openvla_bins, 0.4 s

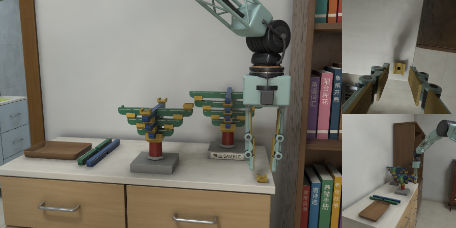R 256 131 976, 1 98 19, 98 3 -18, 44. Camera 378, -1 -98 -19

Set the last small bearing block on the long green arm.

128 150 132 128 128 128 64
